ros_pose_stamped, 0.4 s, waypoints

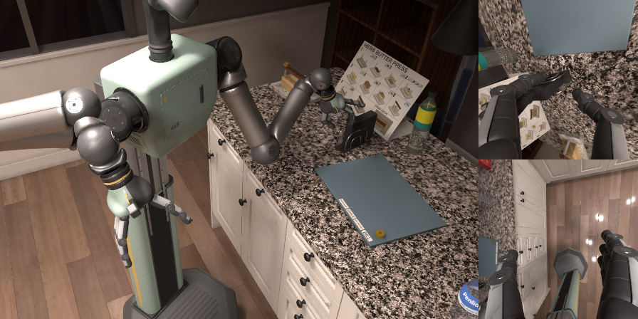R 380 -386 451, 43 8 -90, -38 -89 -26, 126, tips 0 -75 145, 23 74 147, 0 74 147, -23 74 147. L 363 605 191, 27 38 -88, -67 -59 -46, 45, tips 0 32 145, 23 -30 147, 0 -31 147, -23 -102 129. Base. Camera 895 -804 1187, -45 63 -63, 81 59 1
right_pose: {position: {x: 0.3804, y: -0.3860, z: 0.4505}, orientation: {x: -0.949, y: 0.222, z: -0.203, w: 0.091}}
right_gripper: {position: 0.1261}
right_thumb: {thumb_x: 0.0000, thumb_y: -0.0753, thumb_z: 0.1451}
right_index: {index_x: 0.0230, index_y: 0.0737, index_z: 0.1467}
right_middle: {middle_x: 0.0000, middle_y: 0.0737, middle_z: 0.1467}
right_ring: {ring_x: -0.0230, ring_y: 0.0737, ring_z: 0.1467}
left_pose: {position: {x: 0.3626, y: 0.6047, z: 0.1912}, orientation: {x: -0.889, y: 0.389, z: -0.051, w: 0.236}}
left_gripper: {position: 0.0445}
left_thumb: {thumb_x: 0.0000, thumb_y: 0.0317, thumb_z: 0.1453}
left_index: {index_x: 0.0230, index_y: -0.0297, index_z: 0.1466}
left_middle: {middle_x: 0.0000, middle_y: -0.0305, middle_z: 0.1468}
left_ring: {ring_x: -0.0230, ring_y: -0.1021, ring_z: 0.1292}
base: {forward: 0.0000, left: 0.0000, turn_left: 0.000}

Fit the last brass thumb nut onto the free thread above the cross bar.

right_pose: {position: {x: 0.3803, y: -0.3859, z: 0.4508}, orientation: {x: -0.949, y: 0.221, z: -0.204, w: 0.091}}
right_index: {index_x: 0.0230, index_y: 0.0736, index_z: 0.1468}
right_middle: {middle_x: 0.0000, middle_y: 0.0736, middle_z: 0.1468}
right_ring: {ring_x: -0.0230, ring_y: 0.0736, ring_z: 0.1468}
left_pose: {position: {x: 0.4806, y: 0.5154, z: 0.1577}, orientation: {x: -0.945, y: 0.278, z: -0.075, w: 0.154}}
left_gripper: {position: 0.0439}
left_thumb: {thumb_x: 0.0000, thumb_y: 0.0313, thumb_z: 0.1452}
left_index: {index_x: 0.0230, index_y: -0.0299, index_z: 0.1466}
left_middle: {middle_x: 0.0000, middle_y: -0.0312, middle_z: 0.1468}
left_ring: {ring_x: -0.0230, ring_y: -0.1024, ring_z: 0.1290}
